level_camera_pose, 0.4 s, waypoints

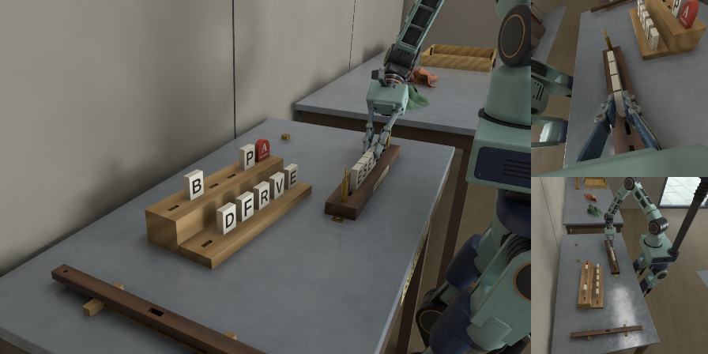R 273 413 1094, -32 67 -66, -89 1 45, 15. Base. Camera 1292, 0 41 91, 100 -1 0
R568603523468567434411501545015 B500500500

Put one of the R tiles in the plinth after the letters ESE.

R568604524468568434411501545036
